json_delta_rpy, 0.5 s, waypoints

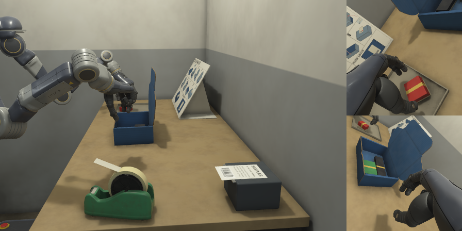R 583 -247 166, 14 22 -97, 51 82 26, 40, tips 15 19 125, 24 74 125, 6 74 126, -10 40 66, -21 39 59. L 557 335 84, 0 0 -100, -88 48 0, 67, tips 15 -6 125, 24 -87 126, 6 -88 125, -10 -40 66, -21 -39 59. Base. Camera 671 -1208 422, 8 96 -27, 100 -9 -1

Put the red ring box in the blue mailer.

{"right": {"position": {"x": -0.1, "y": 0.1, "z": 0.1}, "thumb": {"thumb_x": 0.2, "thumb_y": 0.4, "thumb_z": 0.2}, "index": {"index_x": 0.4, "index_y": -0.2, "index_z": -0.1}, "middle": {"middle_x": 0.0, "middle_y": -0.1, "middle_z": 0.0}, "ring": {"ring_x": 0.0, "ring_y": 0.0, "ring_z": 0.2}, "little": {"little_x": 0.3, "little_y": 0.2, "little_z": -0.8}}, "left": {"position": {"x": 0.7, "y": -0.5, "z": -46.3}, "rotation": {"roll": 0.4, "pitch": -0.2, "yaw": -0.1}, "grip": 0.62, "thumb": {"thumb_x": 0.0, "thumb_y": -4.2, "thumb_z": -0.1}, "index": {"index_x": 0.0, "index_y": 4.6, "index_z": 0.0}, "middle": {"middle_x": 1.0, "middle_y": 3.8, "middle_z": 0.0}, "ring": {"ring_x": 0.0, "ring_y": -1.1, "ring_z": 0.2}, "little": {"little_x": 0.5, "little_y": 0.0, "little_z": 0.1}}, "base": {"forward": -0.1, "left": -0.1, "turn_left": 0.0}}
